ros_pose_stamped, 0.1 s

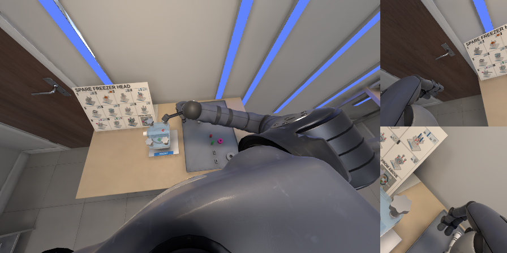R 446 -168 208, 0 1 -100, 99 -14 0, 39, tips 15 19 125, 24 74 125, 6 74 125, -10 40 66, -22 39 59. L 414 448 536, 0 0 -100, -100 0 0, 96, tips 15 12 123, 21 -106 124, 4 -106 125, -13 -107 122, -28 -104 102. Base. Head -29 62. Camera 106 -31 793, 41 -22 -89, -48 -88 0
right_pose: {position: {x: 0.4463, y: -0.1680, z: 0.2078}, orientation: {x: -0.756, y: -0.654, z: -0.002, w: 0.002}}
right_gripper: {position: 0.0393}
right_thumb: {thumb_x: 0.0152, thumb_y: 0.0194, thumb_z: 0.1247}
right_index: {index_x: 0.0239, index_y: 0.0737, index_z: 0.1253}
right_middle: {middle_x: 0.0064, middle_y: 0.0737, middle_z: 0.1250}
right_ring: {ring_x: -0.0098, ring_y: 0.0404, ring_z: 0.0661}
right_little: {little_x: -0.0215, little_y: 0.0392, little_z: 0.0593}
left_pose: {position: {x: 0.4140, y: 0.4484, z: 0.5361}, orientation: {x: 0.707, y: -0.707, z: 0.000, w: 0.000}}
left_gripper: {position: 0.0960}
left_thumb: {thumb_x: 0.0150, thumb_y: 0.0120, thumb_z: 0.1231}
left_index: {index_x: 0.0211, index_y: -0.1056, index_z: 0.1242}
left_middle: {middle_x: 0.0040, middle_y: -0.1062, middle_z: 0.1253}
left_ring: {ring_x: -0.0126, ring_y: -0.1069, ring_z: 0.1215}
left_little: {little_x: -0.0282, little_y: -0.1044, little_z: 0.1022}
base: {forward: 0.0000, left: 0.0000, turn_left: 0.000}
head: {pan: -0.503, tilt: 1.089}

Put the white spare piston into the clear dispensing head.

right_pose: {position: {x: 0.4592, y: -0.1916, z: 0.1957}, orientation: {x: -0.826, y: -0.564, z: -0.001, w: 0.000}}
right_gripper: {position: 0.0391}
right_thumb: {thumb_x: 0.0153, thumb_y: 0.0194, thumb_z: 0.1245}
right_index: {index_x: 0.0239, index_y: 0.0740, index_z: 0.1256}
right_middle: {middle_x: 0.0064, middle_y: 0.0738, middle_z: 0.1249}
right_ring: {ring_x: -0.0098, ring_y: 0.0404, ring_z: 0.0658}
right_little: {little_x: -0.0213, little_y: 0.0388, little_z: 0.0590}
left_pose: {position: {x: 0.4142, y: 0.4486, z: 0.5358}, orientation: {x: 0.707, y: -0.707, z: 0.000, w: 0.000}}
